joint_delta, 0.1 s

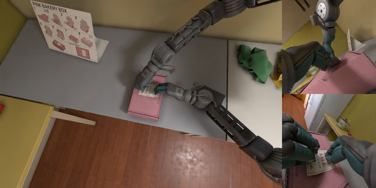R joints 53 18 -73 69 54 -34 2, 632 30 877, 12 13 -98, 67 72 18, 0, tips 15 44 123, 22 51 125, 4 49 125, -12 51 121. L joints 2 11 -43 91 -84 -38 93, 552 31 888, 79 -3 -62, -61 8 -79, 0, tips 14 -43 123, 20 -54 124, 4 -55 124, -12 -51 121. Torso joints 673. Base. Camera 541 273 1545, 14 -29 -95, -98 -18 -9

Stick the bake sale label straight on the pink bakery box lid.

R499502501505495497505500t502513494i499490496m500496498r500500500 L499500500502502500497500t500491497i500508497m500503499r500501499 B500500500
